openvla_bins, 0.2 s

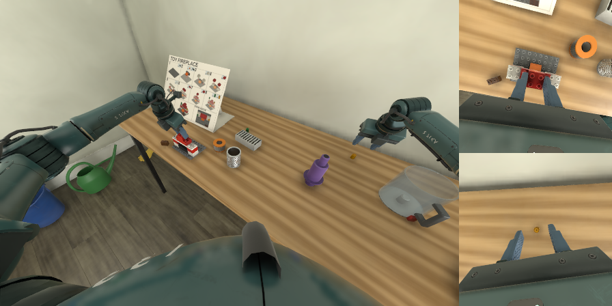R 534 -35 623, 18 41 90, 89 32 -32, 51. L -198 -80 656, 19 49 85, 79 44 -43, 31. Base. Camera 500, 0 -71 -71

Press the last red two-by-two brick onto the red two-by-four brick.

128 128 128 128 128 128 117 128 126 126 128 128 128 0 128 128 128
